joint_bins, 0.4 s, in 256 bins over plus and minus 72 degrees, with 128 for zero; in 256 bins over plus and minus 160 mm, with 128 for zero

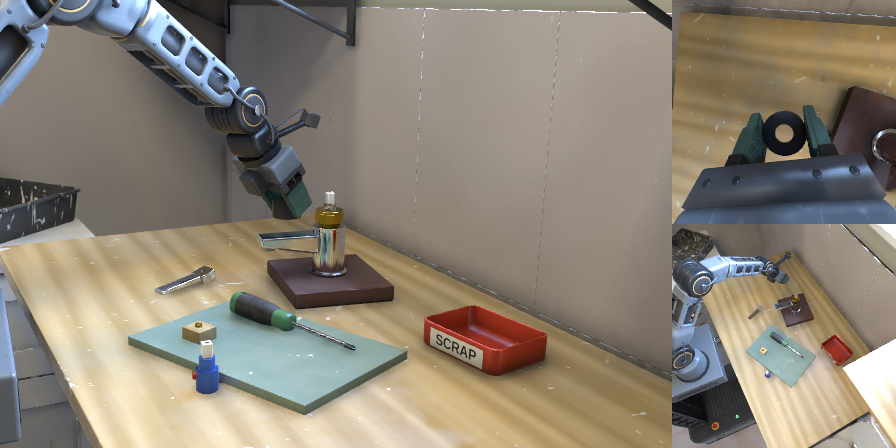R joints -25 35 91 -5 19 7, 616 253 943, 53 22 -82, 38 -93 0, 46. Torso joints 468. Camera 154 -977 1244, 39 89 -25, 92 -40 2

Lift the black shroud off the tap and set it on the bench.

129 139 130 132 115 121 97 128
